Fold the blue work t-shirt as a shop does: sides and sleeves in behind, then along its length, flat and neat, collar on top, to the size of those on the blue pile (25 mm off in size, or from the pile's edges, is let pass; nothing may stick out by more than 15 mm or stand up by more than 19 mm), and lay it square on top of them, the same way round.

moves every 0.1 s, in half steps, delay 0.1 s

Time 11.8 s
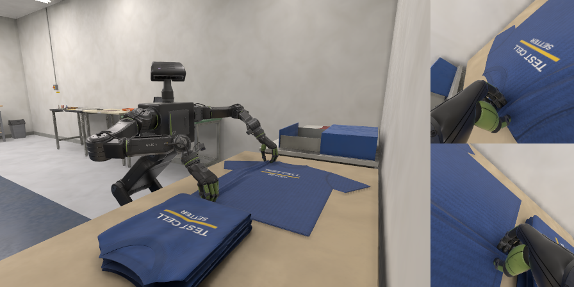C512 R499597462500600500585500447017t516529624i521560625m504562625r488562622l472571610e401551469 L581598593500600500415500553020t515471625i521437626m504436626r488438622l472429610e540536679

Rt499504500i500494500m500495500r500494500l500494499 Lt500494500i500507500m500506500r500505500l500506499
Rt499505500i500493499m500495500r500494500l500494499 Lt499493499i500507499m500506499r500505500l500506499
Rt500506499i500493499m500495500r500494500l500494500 Lt499493499i500507499m500506499r500505500l500506500
Rt500506500i500493499m500495500r500494500l500495500 Lt499493499i500507499m500505500r500506500
Rt500503499i499493498m500495500r500494500l500495500 Lt500495499i500506499m500505500r500506500l501505500
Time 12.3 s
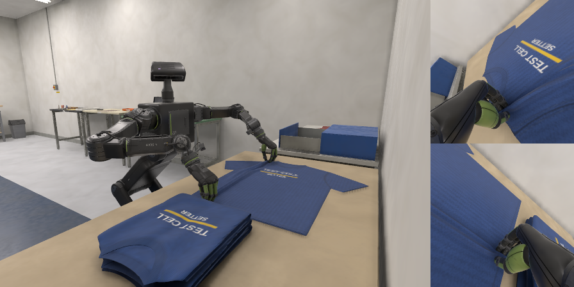C512 R499597462500600500585500447006t515533625i522554626m504554625r488554622l472562609e401551469 L581598593500600500415500553005t515464625i521445626m504444625r488446622l472439609e540536679

Ri499498499m500494500r500495499l500495500 Lt500498499i500503499m500506500r500506500l501506500
Rt500506498i499496499m500499499l500492500 Lm500506499l500506500
Rt501519495i499491497m500497498l501492500 Lm500506499l500505500
Rt503530489i499484494m500495496 Lt500483495i499508497m500503498l500506500
Rt504537483i498480490m501492495 Lt502471489i498514495m501506496
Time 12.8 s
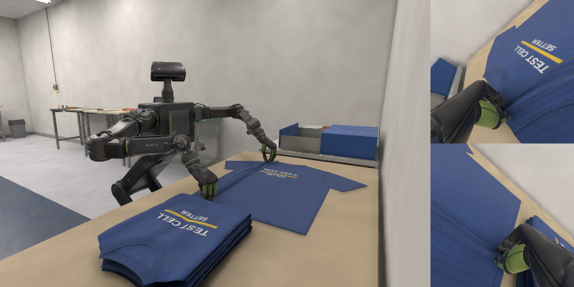C512 R499597462500600500585500447003t515533625i521552626m504551626r487547621l472551609e401551469 L581598593500600500415500553003t516467625i521447626m504450626r487453622l472448609e540536679

Rt504537483i496480491m501490495 Lt504462483i498519492m501508495
Lm501509495
Li499519491
R498504500i497479490 Lm500510495
Li498520491
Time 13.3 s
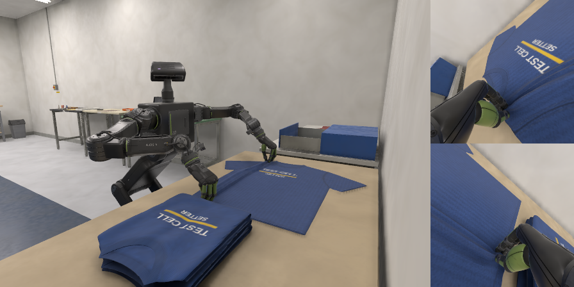C512 R499597462500600500585500447000t515536625i522551626m504551626r487547621l473549609e401551469 L581598593500600500415500553001t516464625i521447626m505448626r487453622l472451609e540536679

L498504500
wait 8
Ri498479490
hold
hold
hold
hold
hold
R498498500 L500498502500500500500
R498490500 L500490502
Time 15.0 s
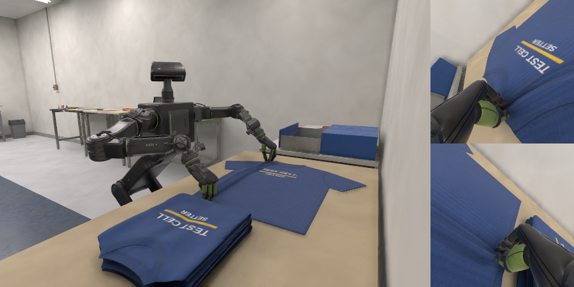C512 R499597462500600500585500447000t514536625i522552626m504551626r487547621l473549609e401551469 L581598593500600500415500553001t516464625i522447626m503449626r487453622l472451609e540536680

R500478500 L498478500
R500466500500500498500 L498466500500500498500t504464483
R498458500 L499458502
R496452501498498499500 L499452502498500499500e495478505
R498450500 L499450502498500499500t504463482i497521490m502511494e497482503
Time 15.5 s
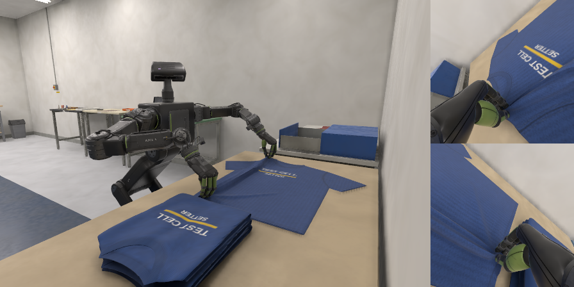C512 R499589462501600499585499447000t514536625i522552626m504551626r487547621l473549609e401549469 L581589593501600499415501553000t516463625i522447626m503448626r487453622l472451609e539532681

R500450500500500498500 L500450502500500498500e498486500
R500452500500500498500 L499454502500500498500
R498452500500500498500 L498452500
R498450500498500499500 L498450500500500498500
R498450500498500499500 L500450502500500498500i496521491
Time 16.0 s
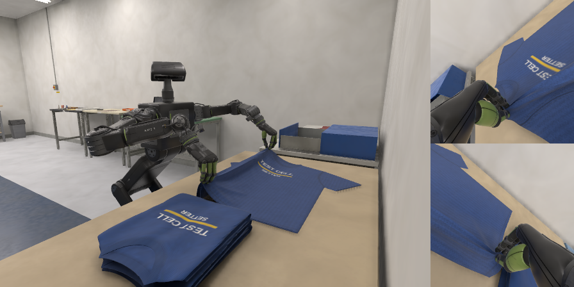C512 R499576462502600498585497447000t514536625i522552626m504551626r487547621l473549609e402545468 L581576593503600499415503553000t516463625i523447626m504448626r487453622l472451609e538529682

R499452502500500498500 L499452502500500498500
R498454500500500498500 L499452502
R498458500 L498456500500500498500
R498464500500500498500 L500464500
R500472500 L500472502
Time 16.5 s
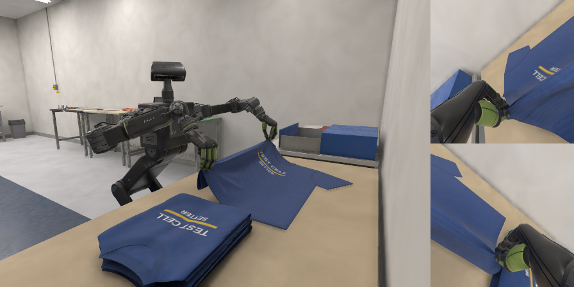C512 R499564462504600498585495447000t515536625i522552626m504551626r487547621l473549609e404543468 L581564593504600498415505553000t516464625i522448626m504448626r487453622l472451609e538526682

R500480500 L499480502
R498488500 L498490500
hold
hold
hold
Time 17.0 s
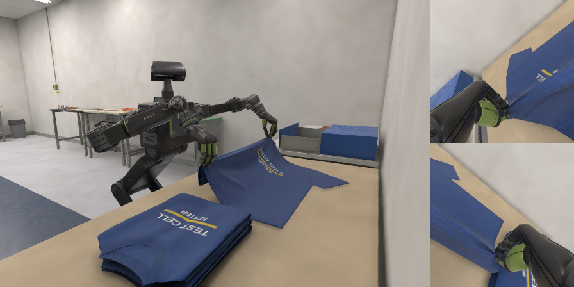C512 R499562462504600498585495447000t515536625i522552626m504551626r487547621l473549609e405542467 L581562593504600498415505553000t516464625i522448626m504448626r487453622l472451609e538525681

hold
L499498502
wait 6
R499488502498500499500 L499488502498500499500
R497476503 L497476503
R495464503500500498500 L497464505499500496500
R495454503499500496500 L495454505499500496500
R495444505497500495500e508480498 L493446506497500497500
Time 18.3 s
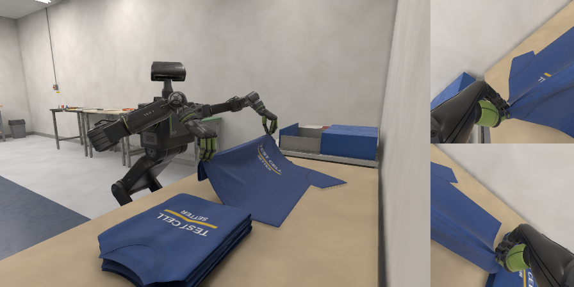C512 R499555462506600496585493447000t515536625i522552626m504551626r487547621l473549609e406541467 L580555594506600497415507553000t516464625i522448626m504448626r487453622l472451609e538524682

R492438508497500497500e508478498 L494438508497500497500e493476504
R490436509497500497500e510480498 L490436511497500495500e493478504
R490434509497500495500 L488434509497500495500e495484503
R488436511497500495500 L488438511499500496500e496484501
R488436511497500495500 L488436511499500494500
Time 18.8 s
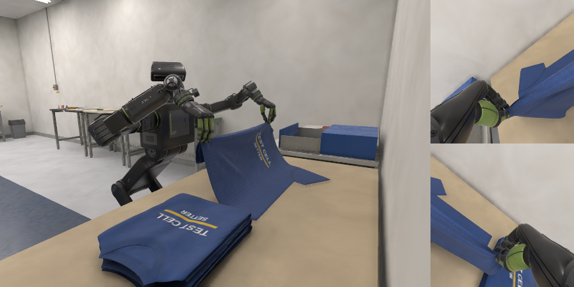C512 R497540464510599494584488448000t515537625i522552626m504551626r487547621l473549609e407536467 L578540596510599494416512553000t516464625i522448626m504448626r487453622l472451609e536520683

R486438512497500497500 L486436510497500495500
R484438512497500497500 L486438512497500495500
R484438512497500495500 L485440514497500497500
R484438512497500495500 L484438512497500497500
R484438512497500495500 L483438513497500495500
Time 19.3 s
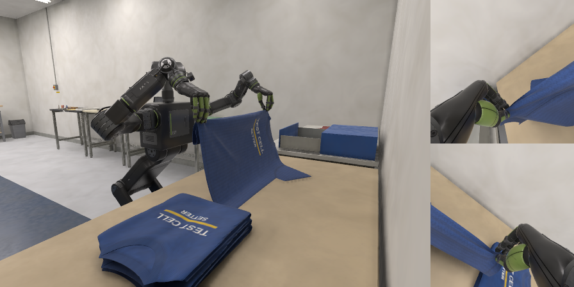C512 R493521468515598490584482448000t515537625i522552626m504551626r487547621l473549609e411529467 L575522599515598491417517552000t516463625i522448626m504448626r487453622l472451609e535515683

R483440513 L483440515499500494500
R481440513497500495500 L483440515499500494500
R481440515496500493500 L481440515497500495500e490478500
R481438515497500495500e503466505 L479438516497500495500
R479438516497500495500e494458508 L478438518496500493500m501512494
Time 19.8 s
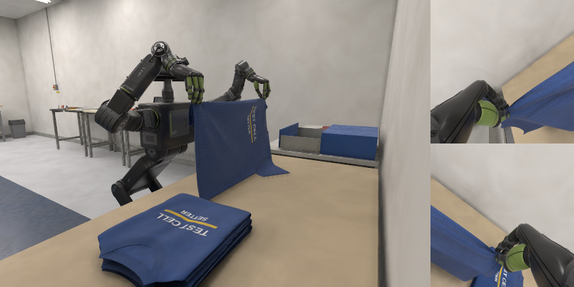C512 R489505471520597488583477449000t515537625i522552626m504551626r487547621l473549609e414522468 L570506602520597488418523552000t516463625i522448626m504448626r487453622l472451609e533509682

R476438518496500493500e490458509 L478438518496500493500
R474440519496500493500e486460510 L474438519497500495500
R472440519497500495500e488460511 L472438519497500495500
R472440519497500495500e484460512 L472440521496498493500
R470442522496500493500e479458516 L471442524496498493500
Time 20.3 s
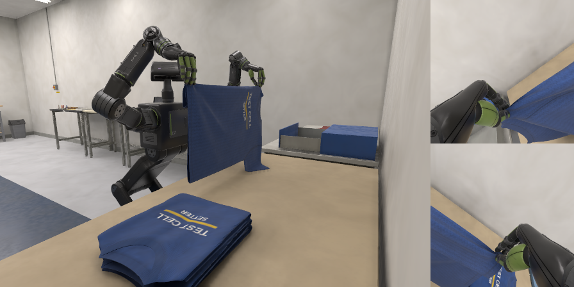C512 R482489476525595484581470450000t515537625i522552626m504552626r487547621l473549609e411510471 L564489608526595485419530551000t516463625i522448626m507448626r487453622l472451609e530504682

R468444522496500493500e481462515 L468446522497500495500
R467450523497500495500e479466516 L467450523497500495500
R467452523497500495500e479468516 L467452525496500493500
R465456523496500493500e479474514 L467458525496500493500
R465460525496500493500e475476515 L465460525496500493500
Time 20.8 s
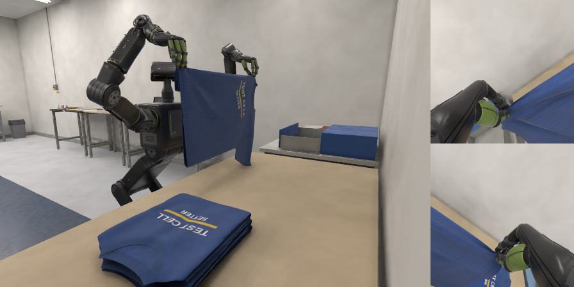C512 R473475483531593481579463451000t515537625i522552626m504552626r487547621l473549609e405501475 L555476614532593481421537549000t516463625i522448626m507448626r487453622l472451609e527499683

R461466526496500493500e467478516 L462464528497500495500
R458468529496500493500e471480516 L458468529497500495500
R452470532494500493500e478484512 L452470531496500493500
R452472532495500495500e482488511 L452472532496500493500
R456476530497500495500 L456476531497500495500
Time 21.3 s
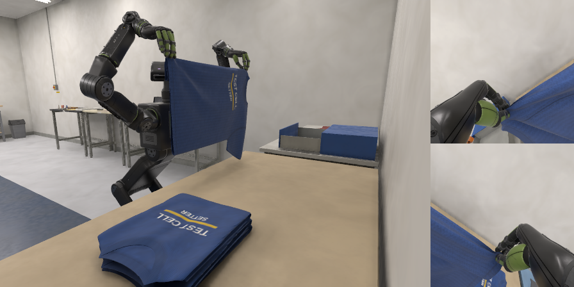C512 R463468490537590477576457452000t515537625i522552626m504552626r487547621l473549609e399497478 L544468621537590478423543548000t516463625i522448626m507448626r487453622l472451609e524497685

R463482526499500496500 L463484526497500497500
R472488519499500496500 L472488519497500497500
R480492511 L481492513
R491496504 L491496506500500498500
R498498500498500500500
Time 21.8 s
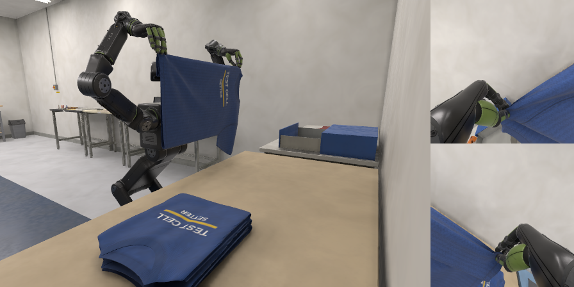C512 R454464496540588476575453453000t515537624i522552626m504552626r487547621l473549609e396495480 L536465627540588476425547547000t516463625i522448626m507448626r487453622l472451609e520496687

hold
hold
L502498500
hold
R503500497
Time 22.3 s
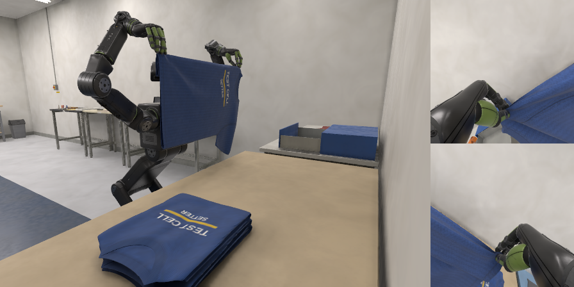C512 R454464496540588475575453453000t515537624i522552626m504552626r487547621l473549609e396495480 L536464627540588476425547547000t516463625i522448626m507448626r487453622l472451609e520496687

hold
hold
hold
hold
hold
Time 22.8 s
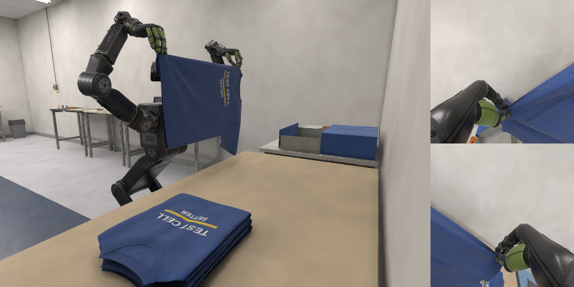C512 R455464495540588475575453453000t515537624i522552626m504552626r487547621l473549609e396495480 L536464627540588476425547547000t516463625i522448626m507448626r487453622l472451609e520496687

hold
hold
hold
hold
hold
